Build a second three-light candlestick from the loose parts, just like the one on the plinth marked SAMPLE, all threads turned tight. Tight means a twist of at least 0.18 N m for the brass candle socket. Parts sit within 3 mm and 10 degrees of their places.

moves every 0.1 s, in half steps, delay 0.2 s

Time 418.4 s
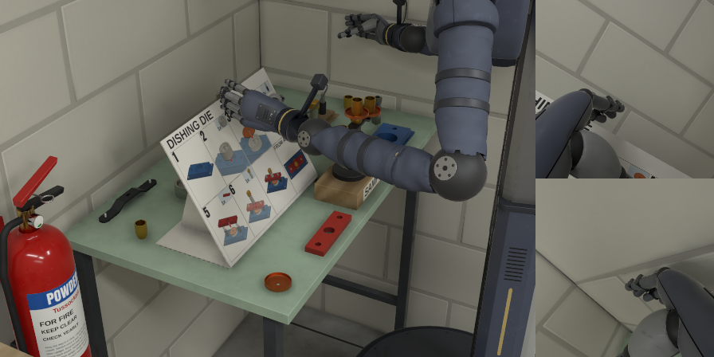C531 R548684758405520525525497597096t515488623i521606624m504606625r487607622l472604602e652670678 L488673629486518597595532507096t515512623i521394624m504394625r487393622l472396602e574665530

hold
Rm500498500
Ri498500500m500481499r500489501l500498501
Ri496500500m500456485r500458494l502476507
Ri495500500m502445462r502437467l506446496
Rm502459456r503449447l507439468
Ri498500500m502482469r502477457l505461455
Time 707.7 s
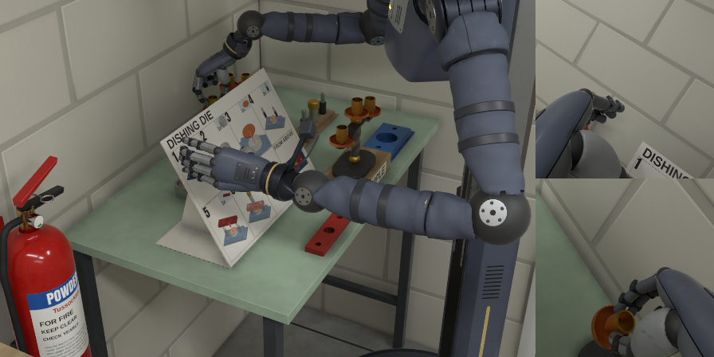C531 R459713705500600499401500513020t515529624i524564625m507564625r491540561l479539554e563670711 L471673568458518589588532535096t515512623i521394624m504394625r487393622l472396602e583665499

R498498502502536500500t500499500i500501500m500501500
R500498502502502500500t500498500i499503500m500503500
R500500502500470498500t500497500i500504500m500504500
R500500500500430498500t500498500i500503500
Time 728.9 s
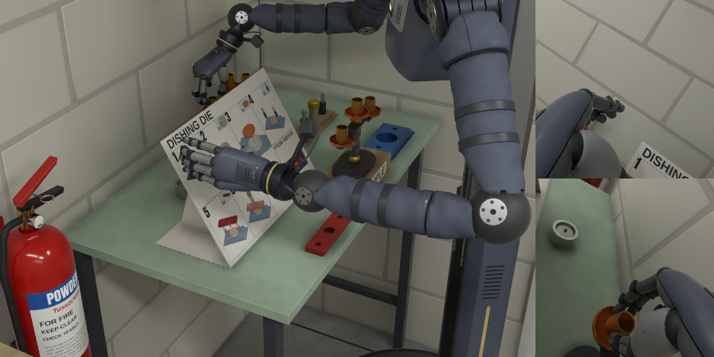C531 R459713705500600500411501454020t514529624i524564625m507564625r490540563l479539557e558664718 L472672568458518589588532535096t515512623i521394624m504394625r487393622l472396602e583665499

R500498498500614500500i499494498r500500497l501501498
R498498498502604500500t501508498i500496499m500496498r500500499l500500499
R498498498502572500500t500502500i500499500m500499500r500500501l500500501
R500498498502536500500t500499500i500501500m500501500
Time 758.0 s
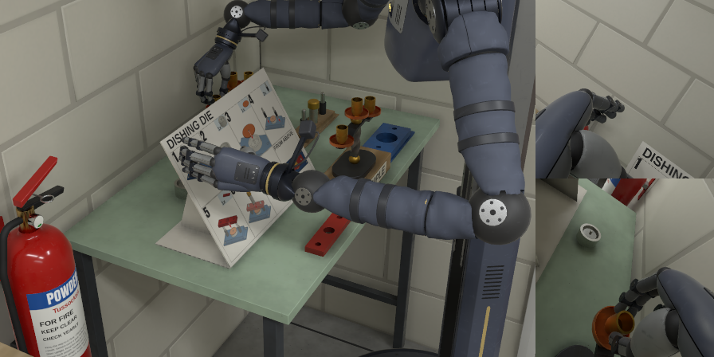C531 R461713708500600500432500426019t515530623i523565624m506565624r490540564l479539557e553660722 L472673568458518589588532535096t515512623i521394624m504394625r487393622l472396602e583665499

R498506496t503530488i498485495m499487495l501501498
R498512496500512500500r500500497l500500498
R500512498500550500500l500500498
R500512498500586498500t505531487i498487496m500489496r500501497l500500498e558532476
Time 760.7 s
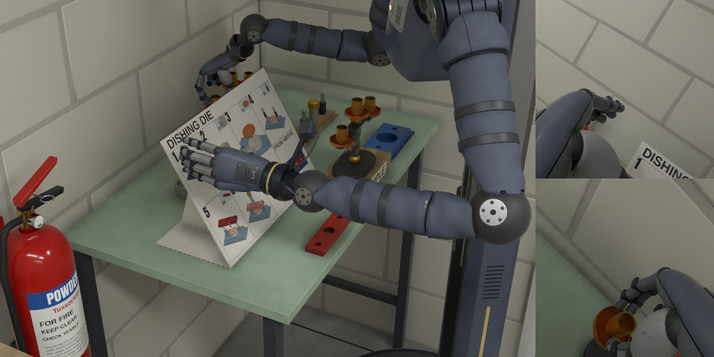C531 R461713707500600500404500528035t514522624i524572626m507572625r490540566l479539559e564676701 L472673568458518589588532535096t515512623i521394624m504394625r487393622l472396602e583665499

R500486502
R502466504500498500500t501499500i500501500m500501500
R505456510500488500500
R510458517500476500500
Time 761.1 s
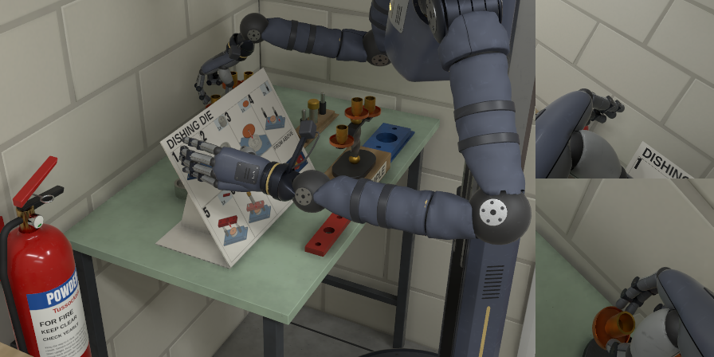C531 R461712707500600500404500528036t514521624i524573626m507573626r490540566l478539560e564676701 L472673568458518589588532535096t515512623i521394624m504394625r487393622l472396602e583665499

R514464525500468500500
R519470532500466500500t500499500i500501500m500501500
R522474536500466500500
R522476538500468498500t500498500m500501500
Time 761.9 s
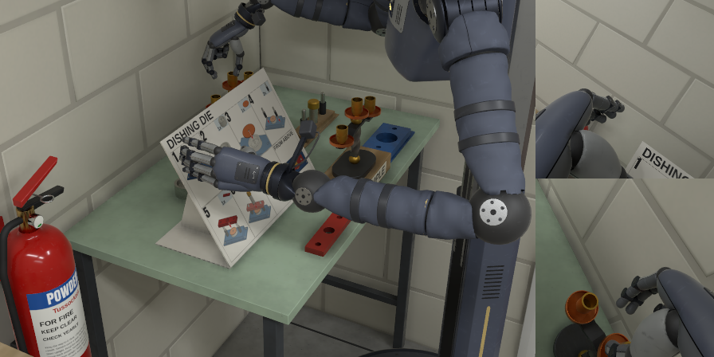C531 R467698719500600501401500488040t515519624i524574626m507575626r490540566l479539560e569663720 L472673568458518589588532535096t515512623i521394624m504394625r487393622l472396602e583665499

R510488523500486500500
hold
hold
hold
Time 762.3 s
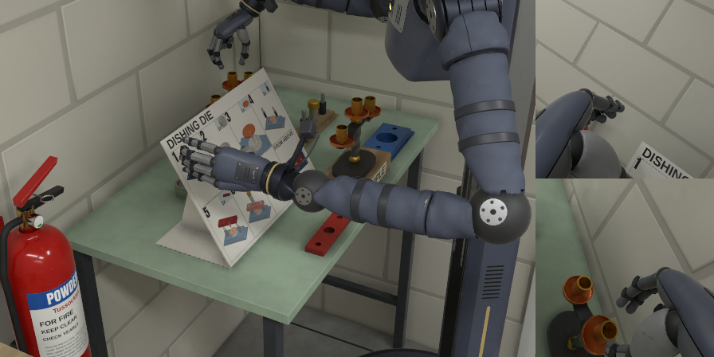C531 R471695726500600500404500472041t515519624i524575626m507575626r490540566l479539560e571657725 L472673568458518589588532535096t515512623i521394624m504394625r487393622l472396602e583665499

R500518498t500501501i500498500m500498500
R502534500t500505499i500497499m500497499
R502538500t500503500i500497500m500497500
R502532500t500506499i500496499m500497499r500500499l500500499
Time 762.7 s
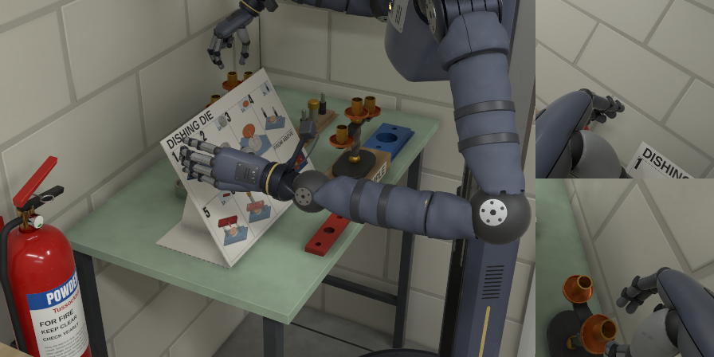C531 R471696726500600500404500471041t515519624i524575626m507575626r490540566l478539560e571657725 L472673568458518589588532535096t515512623i521394624m504394625r487393622l472396602e583665499

R500528500t500500501i500499500m500499500r499500500l501500500
R500522500t500506499i500497499m500497499r500500499l500500499
R500512500t500498500i500501500m500500501r500500501l500500501
hold
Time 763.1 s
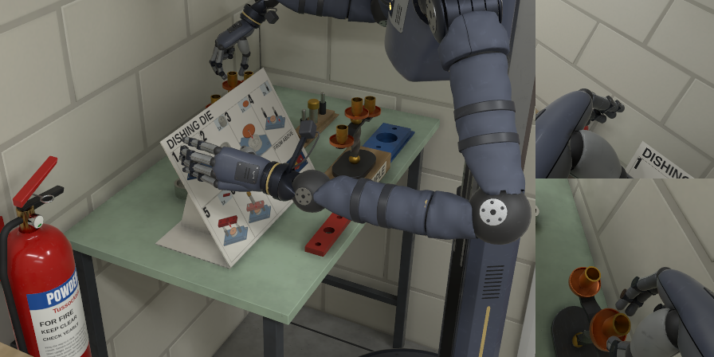C531 R471703726500600500404500471032t515524624i524571625m507571625r490540565l479539559e571660723 L472673568458518589588532535096t515512623i521394624m504394625r487393622l472396602e583665499

Ri500501501
hold
R500500498500498500500i500501500m500499499
R500498498500488500500t500501501i500499500
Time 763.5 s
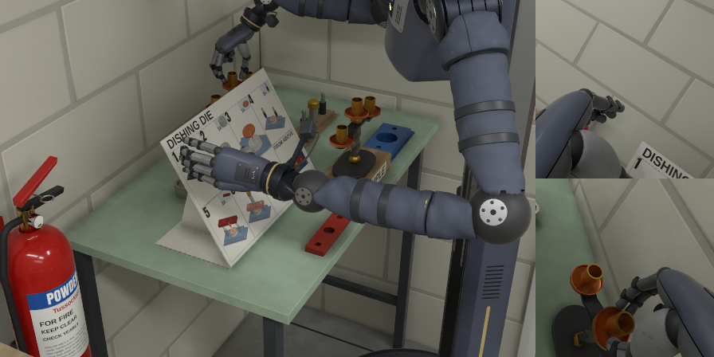C531 R471705726500600500404500471034t515522624i524571625m507571626r490540566l478539560e571660723 L472673568458518589588532535096t515512623i521394624m504394625r487393622l472396602e583665499

R500496500500474500500
R500498500500448500500t500501500i500499500
R500500500500424500500e450476523
R500500502500412500500
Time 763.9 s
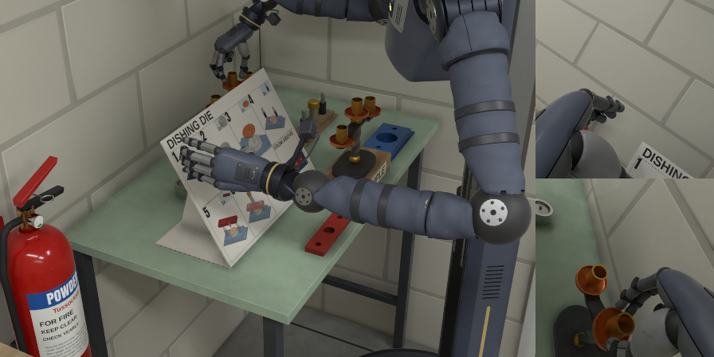C531 R471705726500600500409500458032t515523625i524571625m507570625r490540566l478539560e570659724 L472673568458518589588532535096t515512623i521394624m504394625r487393622l472396602e583665499

R500500500500410500500t500503500i500497500m500498500
R498498500500410500500t500507499r500500499l501500499
R500498500498416500500t500502500i500498500r500500499
R500498500498446500500t500508498i500496499m500496499
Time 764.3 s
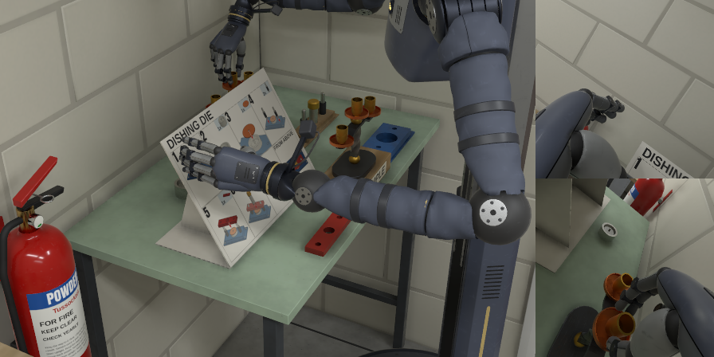C531 R471705726500600500453500412029t515525624i524569625m507569625r490540566l478539560e557653728 L471673568458519589588532535096t515512623i521394624m504394625r487393622l472396602e584665499

R500498500500480500500t500499500i501500500m500499500r500500501
Ri500501500r500500501
Rt499497501i500498501m500498501
Ri500496501m500496501
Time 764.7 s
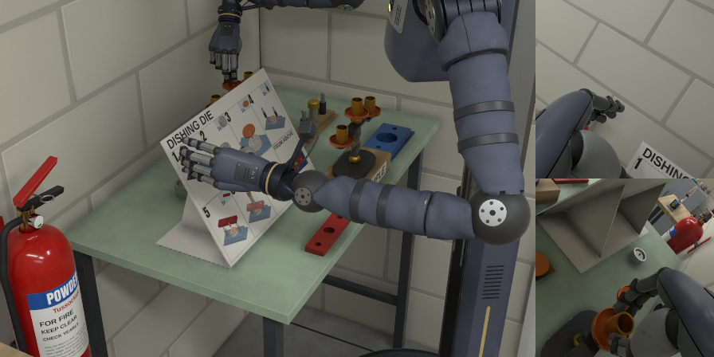C531 R471705726500600500484500401025t515527624i524567625m507567624r490540566l479539559e545650728 L471673568458518589588532535096t515512623i521394624m504394625r487393622l472396602e584665499

Rt500499500i500495500
Ri500493500
Ri500493500m500500499
Rt500502500i500498499m500498499
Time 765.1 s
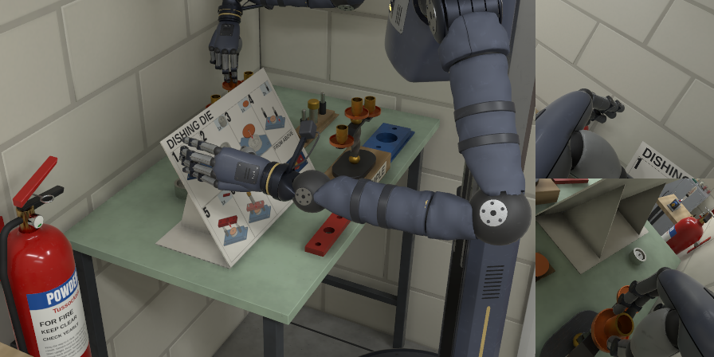C531 R471704726500600500484500401024t515525624i524563626m507564626r490540566l479539559e545650728 L472673568458518589588532535096t515512623i521394624m504394625r487393622l472396602e583665499

Rt501514497i498494497m499493497r500500498l500500499
Rt502526492i497488495m499487495r500500497l500500497
Rt504533487i497483493m499484493
R500508500t502524492i498487495m500488495r500500497
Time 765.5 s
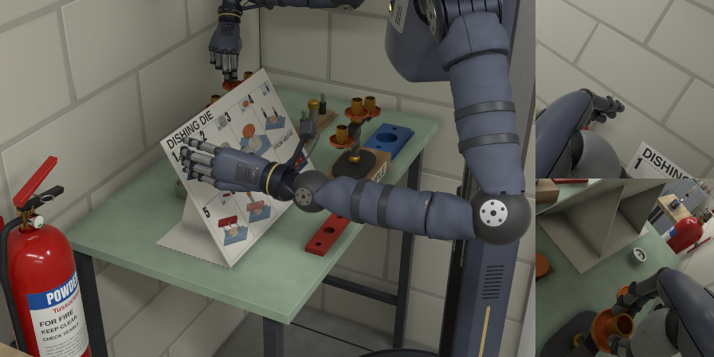C531 R471704726500600500484500401020t515527624i524561625m506563625r490540565l479539559e545650728 L472673568458518589588532535096t515512623i521394624m504394625r487393622l472396602e584665499

R500514500500508500500t502521493r500500497l501500498
R500514500500546500500t501522492l501501498
R500514500500588500500t502526491i497486495m499487495r500500497l500501498
R500512502500608500500t504530489i497486495m499486494l500500498e604530494
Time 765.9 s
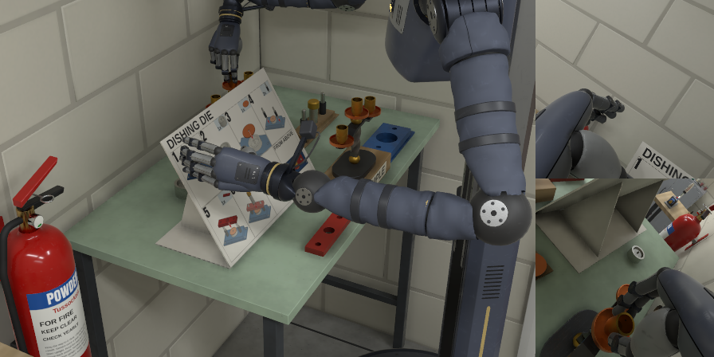C531 R471705726500600500477500403018t515528624i524560625m507562624r490540562l479540556e546650728 L472672567458518589588532535096t515512623i521394624m504394625r487393622l472396602e583665499

R500510502500610500500t508531488m499485493r500500497l500500498e595532483
R498510504500600500500t513531488m499483492l500501498
R497508506500582500500t514523493i498492497m498486494l500500499
R497508508500548500500t505507499i499499500m498494498r500500501
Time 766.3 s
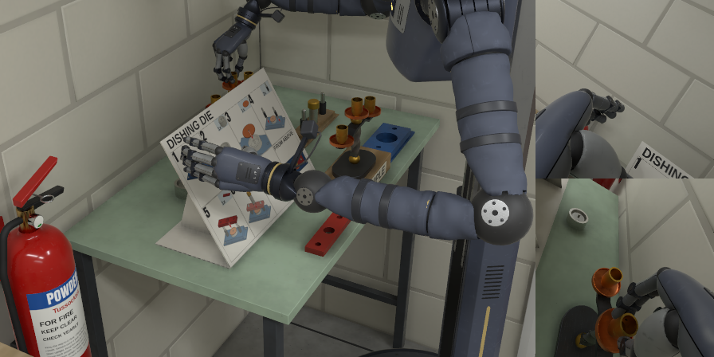C531 R472705725500600500417500445015t503530622i524556624m508564625r491540559l479540553e565655727 L472672567458518589588532535096t515512623i521394624m504394625r487393622l472396602e583665499

R499508506500518500500t499499500i501504501m499499500l500499501
R503506506500506500500t494496500i501507502m500500499
R503506506t496496500i501507501m500501500
Rt498495499i500506500m500501499
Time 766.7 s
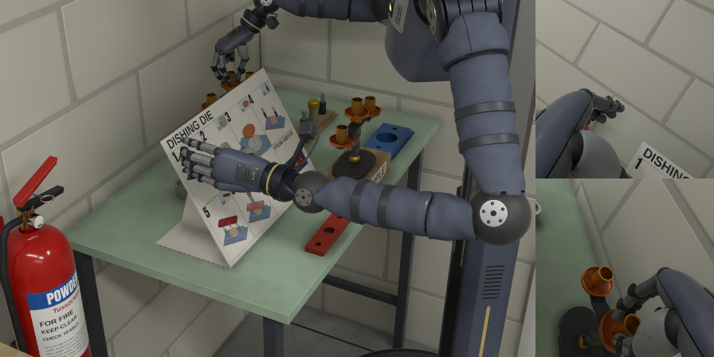C531 R471706725499600500404499471017t508529623i524556624m507567626r491540559l479540553e572659724 L472673567458518589588532535096t515512623i521394624m504394625r487393622l472396602e583665499

Rt504496500i500511500m499503499r500500503l500500502
Rt507497501i500512500r500500504
Rt507498502i500507501m499502500r500499503l500501504
Rt505499501r500500502l500500503
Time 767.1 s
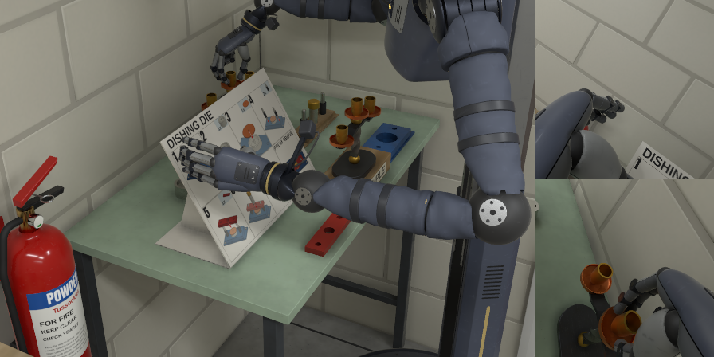C531 R471706726500600500404500472029t508524623i524567625m507571625r491540561l478540554e572659724 L471673568458518589588532535096t515512623i521394624m504394625r487393622l472396602e583665499

Rm500500501r500500502
R498494498t502500500i499499500m500499500l500500502
R500490498r500500502l500500501
R500492500r499501502l501499502
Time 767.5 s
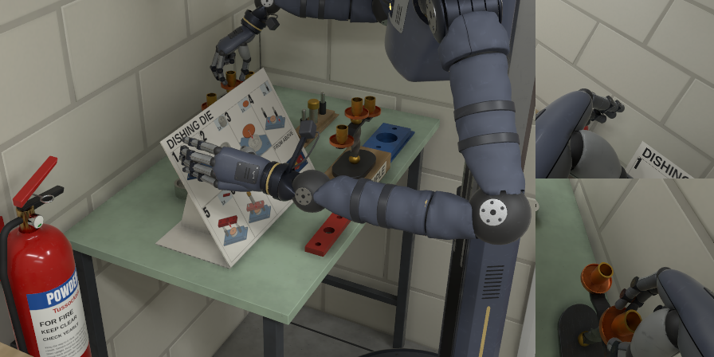C531 R471706726500600500404500472034t514523624i524571625m506572626r491540564l478540558e572659724 L472673568458518589588532535096t515512623i521394624m504394625r487393622l472396602e583665499

hold
hold
hold
R498498502t500498500i500502500m500502500
R496498504
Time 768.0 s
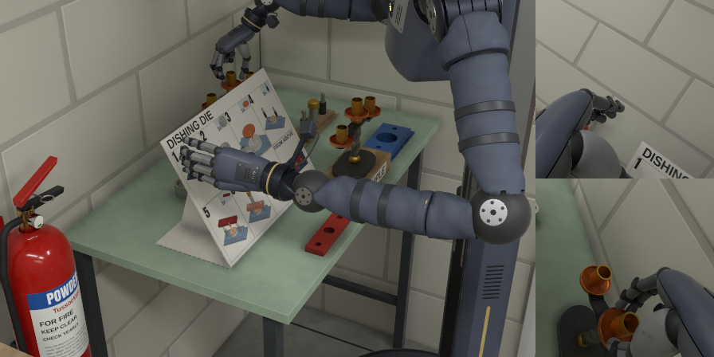C531 R471705726500600500404500472033t515522624i523571625m506571625r490540566l479539560e572659724 L472673568458518589588532535096t515512623i521394624m504394625r487393622l472396602e583665499

R495498507
R495498507500498500500t501501500i500499500m500499500
R496498504500488500500t501506499i500497499m500497499r500500499l500500499
R498498502500474500500t500502500i500498500m500498500r501500500l500500499
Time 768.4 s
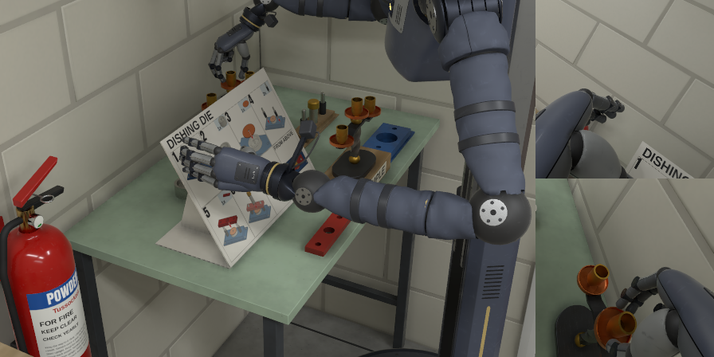C531 R470705727500600500404500472037t515521624i523573625m506573625r490540566l479539560e571658725 L472673568458518589588532535096t515512623i521394624m504394625r487393622l472396602e583665499

R500500500500446498500t500506499i500497499m500498499r500500499
R500502498500422498500t500498501i500502501m500501501r500500501l500500501
R498500500500412500500i500501501m500500501l500500501
R500498500500410502500t500500501i500498501m500498501
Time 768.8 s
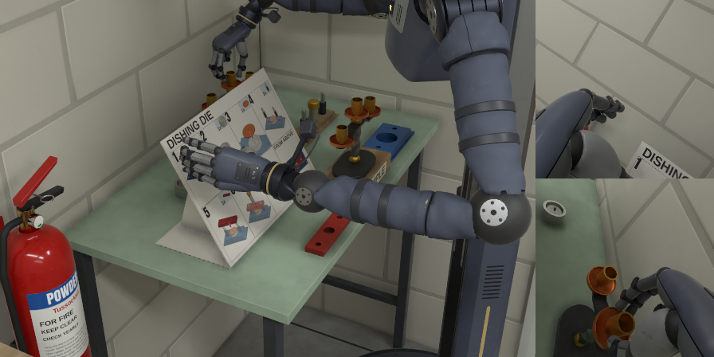C531 R470705727501600500417501445029t515526624i523569625m506570624r490540566l479539559e567655727 L472672568458518589588532535096t515512623i521394624m504394625r487393622l472396602e583665499

R500498500500410500500t500507499i500496499m500497499r500500499l500500499
R500498500500416500500t500502500i500497500m500498500l501500500
R500498500498448500500i500499500m500499500
R500498500500480500500
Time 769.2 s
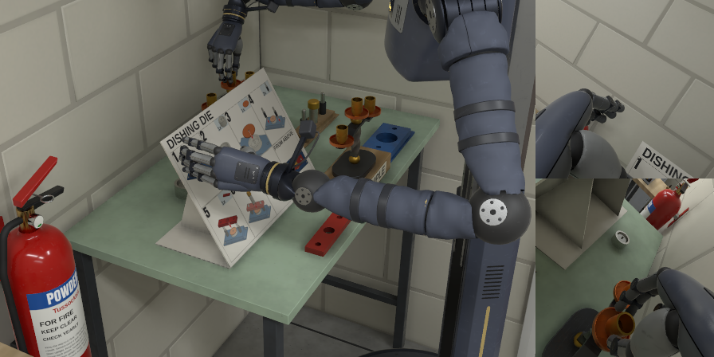C531 R470705727500600500468500405026t515527624i523568625m506568625r490540566l478539559e551650729 L472673568458519589588532535096t515512623i521394624m504394625r487393622l472396602e584665499

hold
Rt500505500i500495500m500496500
Ri500494500m500495500
Rt500506500i500494500m500495500
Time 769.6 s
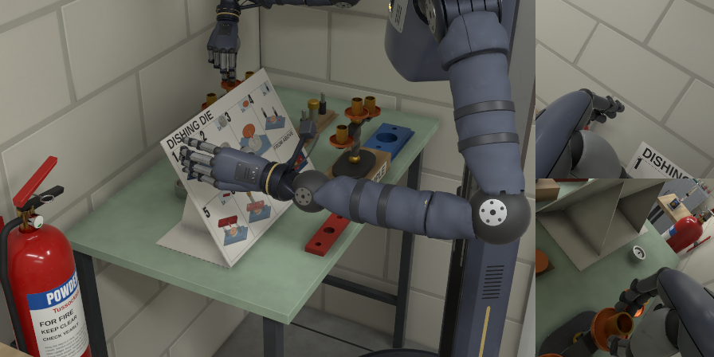C531 R470704727500600500484500401027t515525625i523568626m506568625r490540566l479539560e544648729 L472673568458518589588532535096t515512623i521394624m504394625r487393622l472396602e583665499

Rt500502499i500498499m500499499
Rt501514496i499493498m500494498r500500499l500500499
R500502500t502527490i498488495m499489495r500500497l500500497
Rt504535485i497483494m499484493
R500508498t503533486r500500497l501500497
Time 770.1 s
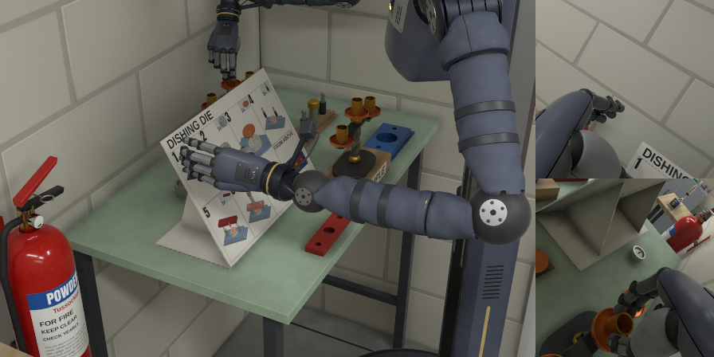C531 R470704727500600500484500401021t515528625i524563626m506564625r490540566l479539560e544648729 L472673568458518589588532535096t515512623i521394624m504394625r487393622l472396602e583665499

R498514498500508500500r500500497l501501497
R498516498500546500500
R498514498500588500500r500500497l500500498e587528503
R498514502500610498500t504533486i498486495r500501497l500500498
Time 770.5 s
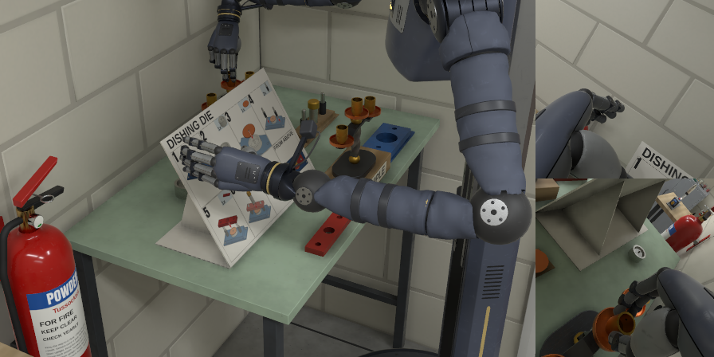C531 R470705727500600500482500402017t516530624i523562625m506564625r490540562l479539556e544649728 L472672568458518589588532535096t515512623i521394624m504394625r487393622l472396602e583665499

R498512502498612500500
R496510502500600500500t512532487m499484493r500501498l500501498
R496508502500582500500t512524492i498491497m499486495
R494508505500548502500t508507499i499498499m500495498r500499500l500500501
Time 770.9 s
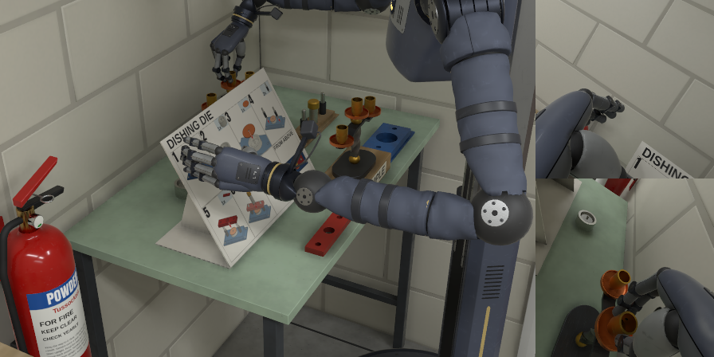C531 R471706727500600500422500438016t506531623i524559624m506565625r490541558l479540553e564653729 L472672568458518589588532535096t515512623i521394624m504394625r487393622l472396602e583665499

Rt504498501i499501500m501501500
R500506502500506500500t504496501i499502500m500503500r500500501
R502504500t504496501i499502500m500505501
Rt503496500i500503499m500505500
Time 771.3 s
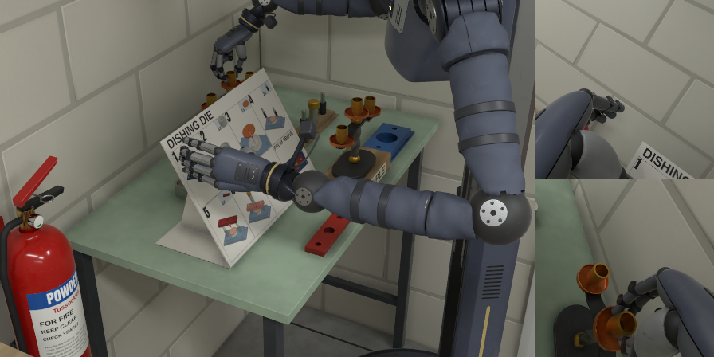C531 R470706727499600500404499470016t503531622i525562625m506564625r491540558l479540553e571656727 L472673568458518589588532535096t515512623i521394624m504394625r487393622l472396602e583665499

Rt505493501i500507500m500505500r500500502l501499502
Rt506495501i499508500m500502500r500498503l501498503
R500500500t506497501i499505500m500501500r500500505
Ri500501500l500500502
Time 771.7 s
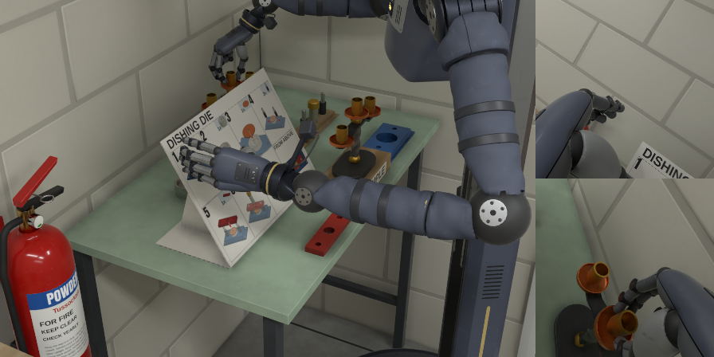C531 R470706727500600500404500472027t508526623i525566625m506570625r491540559l479540554e571656727 L472673568458518589588532535096t515512623i521394624m504394625r487393622l472396602e583665499

Rt502500500r499501503l500500502
R500494500
R500490500t501500500r500500502l500500502
R500492500
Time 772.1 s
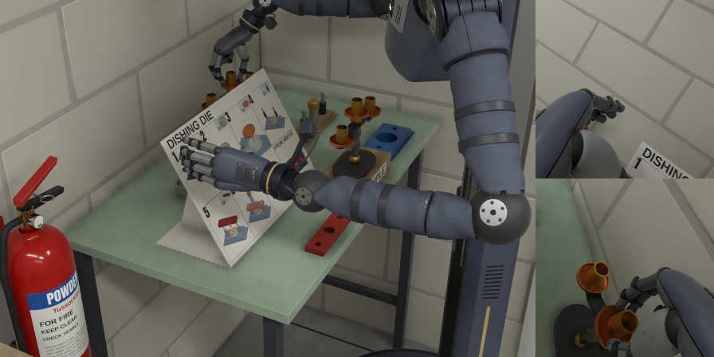C531 R470706727500600500404500472033t514523624i524571625m506571625r490540564l479539557e571656727 L472673568458518589588532535096t515512623i521394624m504394625r487393622l472396602e583665499

hold
hold
R500498500500488500500
R500496498500472500500
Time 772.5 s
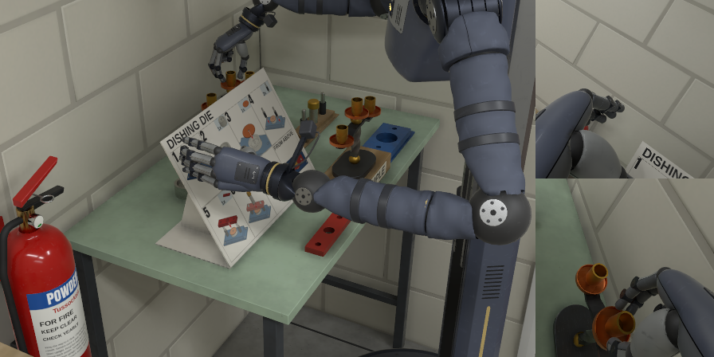C531 R470705727500600500404500472033t515523624i524571625m506571625r490540566l479538559e571656727 L472673568458518589588532535096t515512623i521394624m504394625r487393622l472396602e583665499

R500498500500446500500e467486511
R500498500500422500500
R500498500500412500500
R498500500500410500500t500503500i499497500m500497500
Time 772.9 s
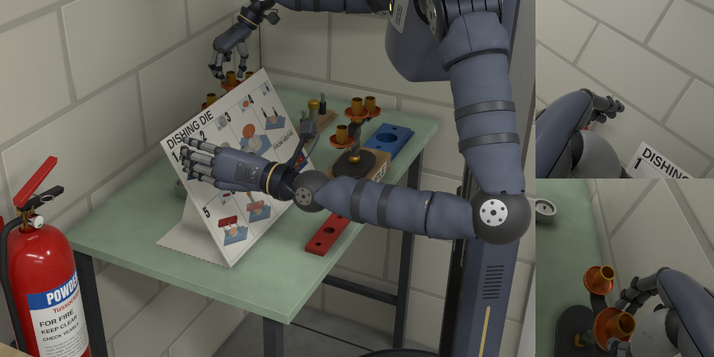C531 R470705727500600500412500452033t515523624i524571625m506571625r490540566l479539559e567654729 L472672568458518589588532535096t515512623i521394624m504394625r487393622l472396602e583665499

R498500500500410500500t501507499m500497499l500501500
R500498500500416500500t500502500i500498500m500498500
R500498500500446500500t501508498i500497499m500496499
Rt501517495i499492498m500492497r500500497l500500498
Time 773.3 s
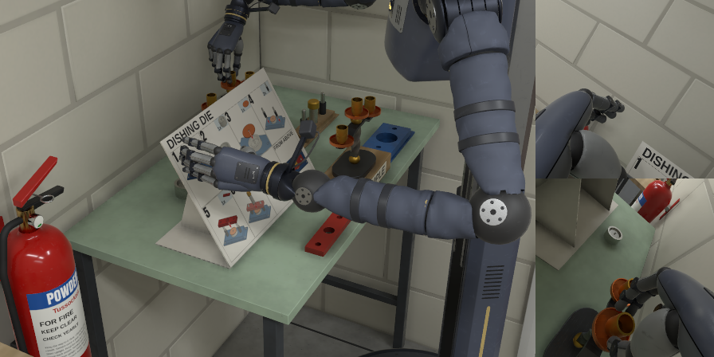C531 R470705727500600500461500408028t515525624i524569625m506569625r490540566l479539559e551649730 L472673568458519589588532535096t515512623i521394624m504394625r487393622l472396602e584665499

Rt502522493i499490497m499490496l501500497
R502498498t502523492i499491498m499491497
Rt503528489i498488496m499488495r500500497l501501498
R500500496l500500498
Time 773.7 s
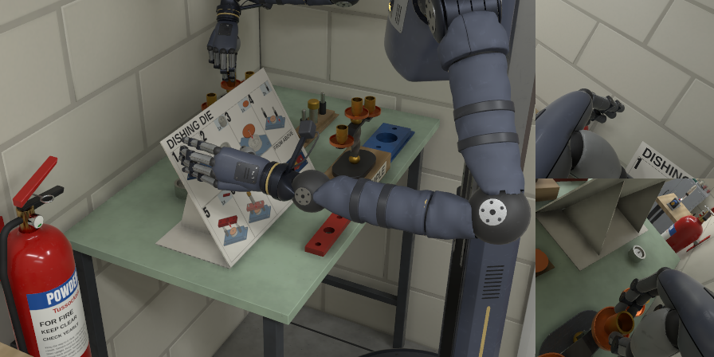C531 R470705727500600500484500401020t515529623i523565624m506565624r490540563l479539557e544648729 L471673568458519589588532535096t515512623i521394624m504394625r487393622l472396602e583665499

R500506496t503529488i498487496m500486495r500500497l500500498
R500514496500508500500r500500497l500500498
R500514496500546500500i499487496l500501498
R500514498500588498500t502530488r499501497l500501498
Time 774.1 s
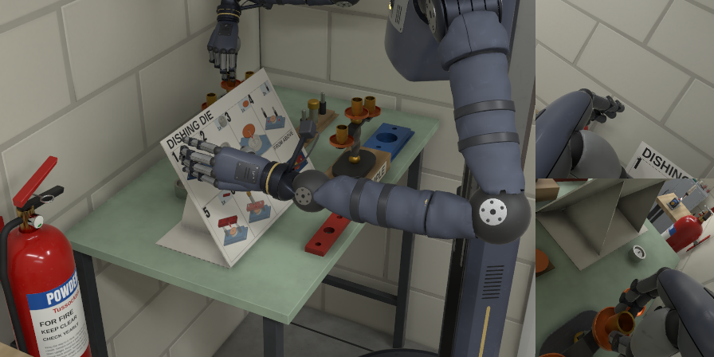C531 R470705727500600500483500401018t516530623i523564624m505564623r491540561l479540555e544648729 L472673568458518589588532535096t515512623i521394624m504394625r487393622l472396602e583665499

R500512498500610500500
R500510498500612500500e602522496
R498508500500600500500t511530488i498490497m500486494r500501499l500501499e579524486
R496508502500582502500t512522493i498494498m500488495
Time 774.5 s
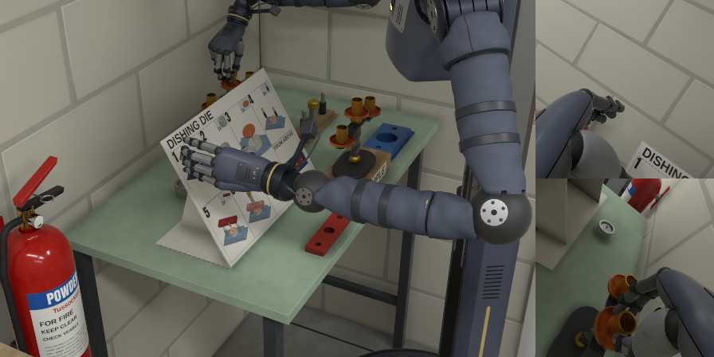C531 R470706727500600500436500423017t509531623i524561624m506564624r490541557l479541552e559650731 L472672568458518589588532535096t515512623i521394624m504394625r487393622l472396602e583665499

R496506500500548502500t507506499i499497499m500496498
Rt503497501i499500500m499502501r500499500l500499501
Rt504496501i500501500m499503501
R502504498500502500500t504495501i500502500m500505501
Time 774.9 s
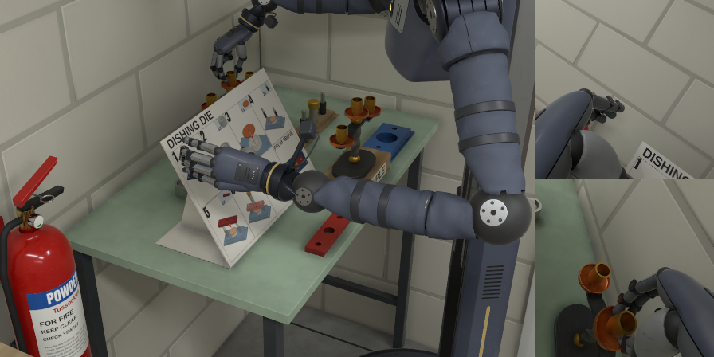C531 R470706727500600500405500469015t503533621i525562624m507564624r490542556l478542551e571654728 L472673568458518589588532535096t515512623i521394624m504394625r487393622l472396602e583665499

Rt502496500i500503500m500505500
Rm500503500
Rt502497500i500502500r500500502l501500501
R500498502t505497501i500503500m500501500l501498503
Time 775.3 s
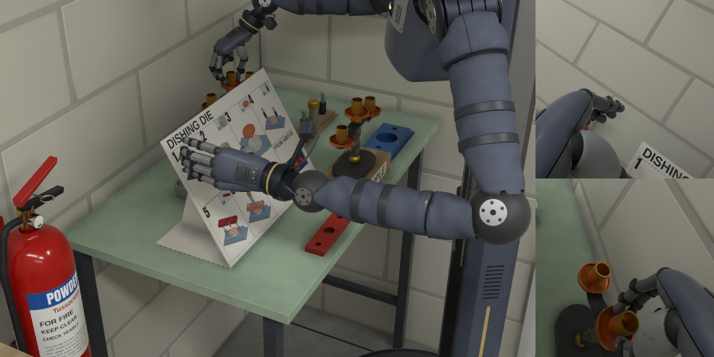C531 R470707727500600500404500471024t507527623i525564624m506568625r490541557l478541552e571655728 L471673568458518589588532535096t515512623i521394624m504394625r487393622l472396602e583665499

R500494500t506498502i499503501r500501505
R500490500t505499501i499503501r500500504l500499505
R500492500t503500501i499502501
Rt502500500r500500502
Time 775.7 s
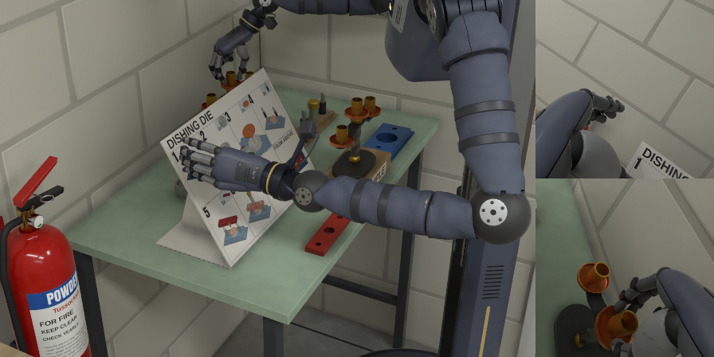C531 R470706727500600500404500471031t511523623i524568624m506570625r490541560l479539555e571654728 L472673568458518589588532535096t515512623i521394624m504394625r487393622l472396602e584665499

Ri500501500r500500502l501500502
Rr500500502
Rt501498500i500503500m500502500r500500502
R500498500r500500502
R500492500
R500476496
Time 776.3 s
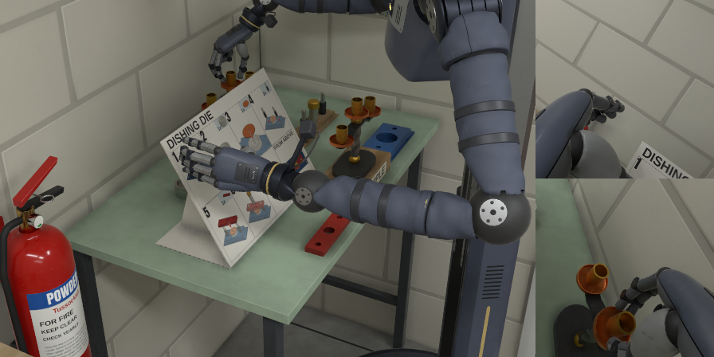C531 R470705727500600500404500471033t514523624i524571625m506571625r490541565l479539559e571654728 L472673568458518589588532535096t515512623i521394624m504394625r487393622l472396602e583665499

R499458488
R494446464500502498500
R490440441
R489440425500502500500
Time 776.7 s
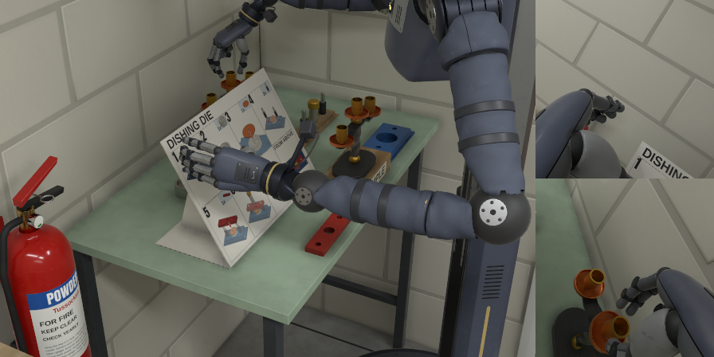C531 R470700726500600500404500471036t515521624i523573625m506572625r490540566l479539560e571652729 L472673568458518589588532535096t515512623i521394624m504394625r487393622l472396602e583665499

R490446415
R493452410
R497456410500502500500
R499460408
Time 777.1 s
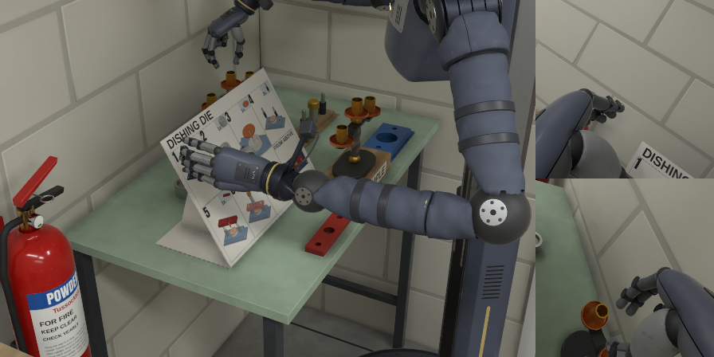C531 R468688711500600500404500473036t515521624i523573625m506572625r490540566l479539560e568651730 L472673568458518589588532535096t515512623i521394624m504394625r487393622l472396602e583665499

R499464406498502500500
R501466403498502500500
R503468403
R505470405500502500500
